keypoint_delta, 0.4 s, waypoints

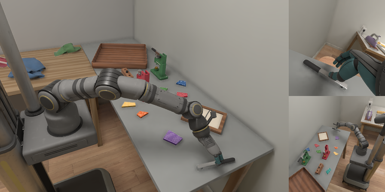R 294 611 452, 36 93 10, 25 0 -97, 25, tips 13 21 104, 20 58 105, 5 58 105. Base. Camera 1473, 2 58 81, 100 -3 0

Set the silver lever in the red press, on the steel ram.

R518545506498501505501501497t500500500i500500500m500499500 B500500500
